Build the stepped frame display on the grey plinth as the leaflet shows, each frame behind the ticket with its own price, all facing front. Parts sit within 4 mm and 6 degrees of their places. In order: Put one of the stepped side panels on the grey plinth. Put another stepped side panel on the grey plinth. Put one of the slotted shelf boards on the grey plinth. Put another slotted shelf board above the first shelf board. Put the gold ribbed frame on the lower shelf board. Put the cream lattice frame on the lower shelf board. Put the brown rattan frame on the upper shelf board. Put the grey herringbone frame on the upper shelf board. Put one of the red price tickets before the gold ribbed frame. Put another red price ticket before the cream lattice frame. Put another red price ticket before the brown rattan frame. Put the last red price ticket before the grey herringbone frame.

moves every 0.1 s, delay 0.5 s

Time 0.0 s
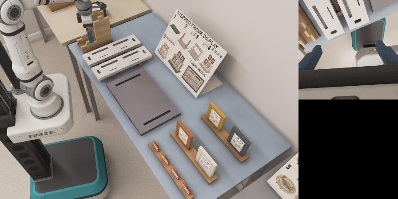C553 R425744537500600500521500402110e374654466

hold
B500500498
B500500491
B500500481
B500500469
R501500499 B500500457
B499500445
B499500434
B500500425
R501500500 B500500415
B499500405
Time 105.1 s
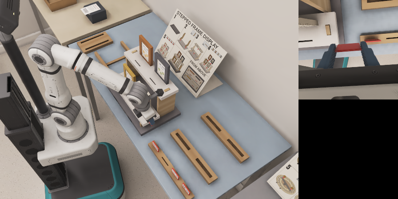C553 R496776437520597515552502415049e401686447

R478511547504500499500
R476512546503500499500
R474511546503500499500
R471510544504500499500
R469509540505499499500
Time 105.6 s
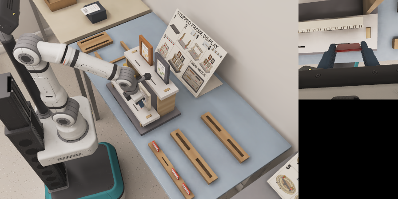C553 R485780460521596519553505415049e387687447

R472506530
R478503520503500500500
R488501510
R496500503
hold
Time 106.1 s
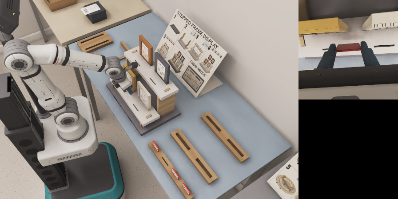C553 R470785484524594524553508416049e378689439

hold
R500506500500499500500
R500512500
R500510500
R500505500
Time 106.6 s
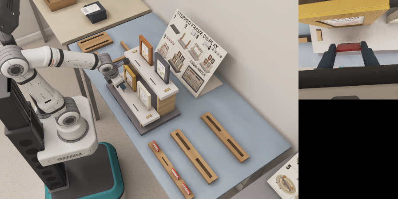C553 R464786489524594526553510416049e376690436

R499502499
R498502499499500501500
R499503498497500504500
R502503499495500506500
R502505500492501505500
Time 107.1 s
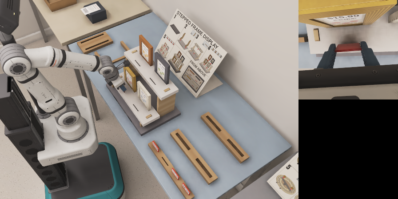C553 R464790489523593527554510416049e378689437

R502506501491501503500
R501503501494500501500
hold
hold
R500503500498500500500
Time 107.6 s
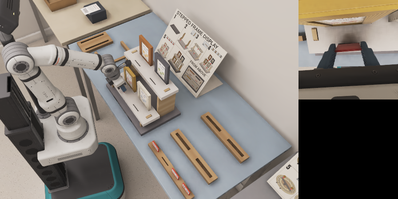C553 R464791489518596520553508415049e382688439

R500505501496500500500
R500505501
R499503501498500500517
hold
R500501500
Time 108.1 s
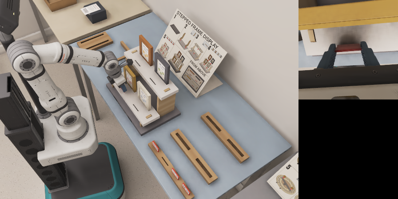C553 R464792489517598514553503415049e386687440

hold
R500500500
hold
R500498500
R498489498
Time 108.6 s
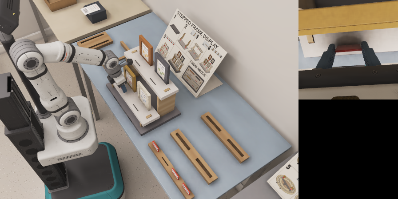C553 R464794490517598510553500415065e388687440

R498479495
R503477486
R511481476500500500503
R519489466
R525495459
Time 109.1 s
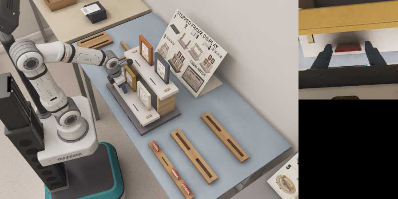C553 R464792489517598510553500415066e386687439

R527500456
R528502455
R528503454
R528504453
R527505454
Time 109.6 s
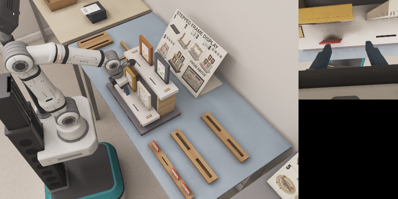C553 R471784475517598511553500415069e380688441

R527505454
R527505454500500499500
R527505454
R527505454
R527505454
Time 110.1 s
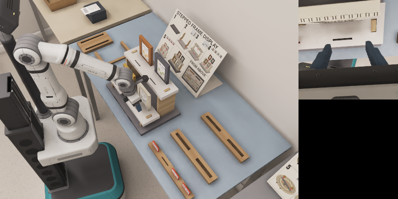C553 R486785450517598511553501415069e392686448

R527505453
R526505453
R526505454
R526506454
R526506453
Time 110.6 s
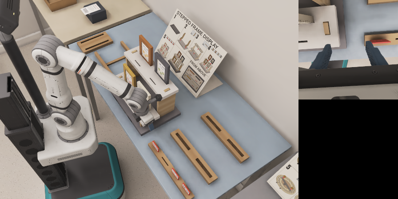C553 R501788423517598512553501415069e411687444

R526505453
R525505454
R525505454
R525505453
R524505453
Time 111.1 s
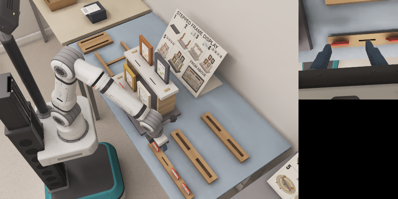C553 R515791397517598512553501415069e429692432

R523505454
R523505456
R519504463
R513503473
R506501487
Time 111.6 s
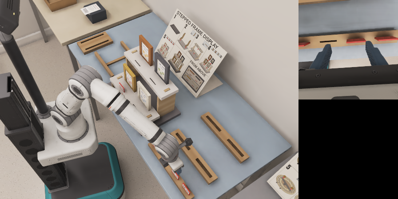C553 R527793375517598512553501415069e445703417

R502500496
hold
hold
R502509502500501499500
R504518503500501499497
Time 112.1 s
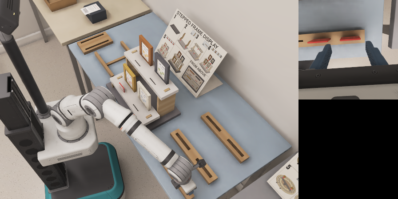C553 R536795358517598512553501415069e454714406

R504522502
R504520502
R503517502500500500495
R502514502
R501508501
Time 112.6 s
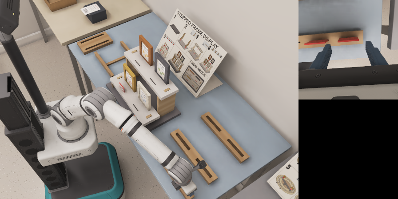C553 R537800358518598511552500415069e455714406

hold
hold
R500500500500500500471
hold
hold
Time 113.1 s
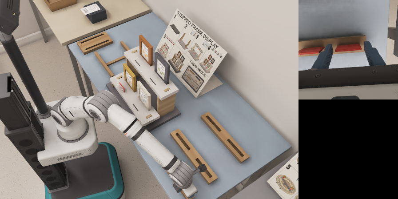C553 R538807359518598511552500415064e457717405

hold
R500497500
R500486500
R498474502
R493467511
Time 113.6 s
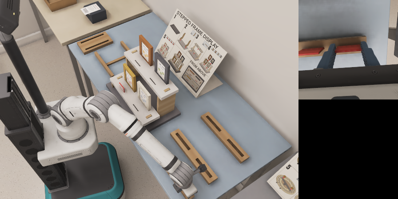C553 R538807359518598511552500415049e457717405

R488465521501500500500
R483468532502500499500
R478474539503500499500
R476480543503500500500
R475485545503500500500
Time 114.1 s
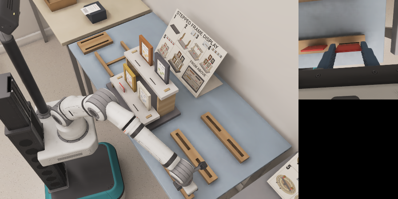C553 R537796362518598511552500415049e454713407

R475490546503499499500
R474492546503499499500
R474494546504500499500
R474496546504500499500
R474498547503500500500
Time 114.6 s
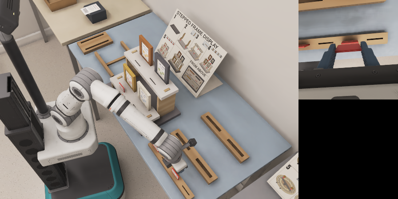C553 R524784384520597515552503415049e440699421

R474499547503499500500
R474500547503499499500
R474501546503500499500
R474502546503500500500
R474503546503500500500
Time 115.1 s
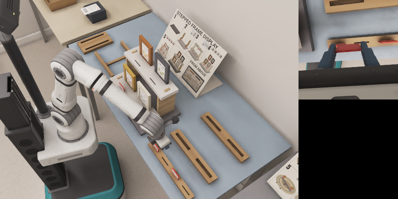C553 R510782410522595520552506415049e422690435

R474504545
R474504546502499500500
R475505546
R476506543501500500500
R480505535
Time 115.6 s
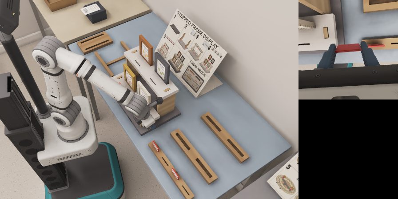C553 R496783435523594525552509415049e404686446

R486504526
R493502514
hold
hold
hold
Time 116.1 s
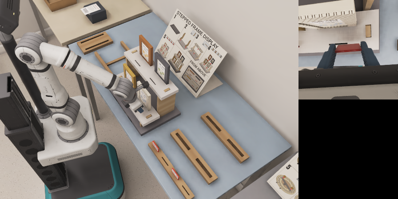C553 R484786456524594525553510416049e388687449

R500506500501500499500
R500511500
R500510500
R500506500
R499503499
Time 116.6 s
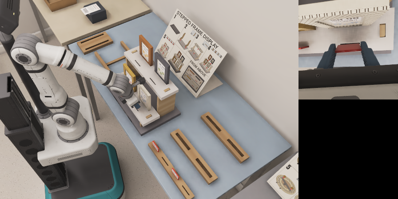C553 R482787459524594526553510416049e387687448

R498501499
R500501499497500503500
R502502499494500506500
R502505500492500506500
R501506501491500503500
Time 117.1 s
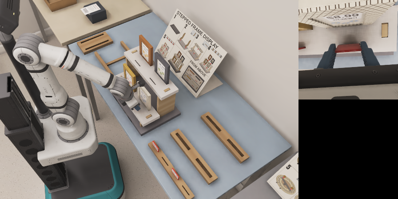C553 R482791459524593527553510416049e389687448

hold
R500500500498500500500
hold
hold
R500502500498500500500
